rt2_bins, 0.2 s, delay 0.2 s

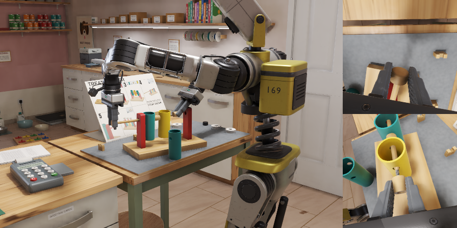R 395 -42 1016, 30 65 -70, 91 -42 0, 20. L 515 222 1012, 1 0 -100, 91 -41 1, 27. Base. Camera -492 1272 1390, 56 -80 -23, -82 -57 -1

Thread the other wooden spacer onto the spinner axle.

0 128 128 127 128 128 128 220 128 128 128 128 128 128 255 128 128 128
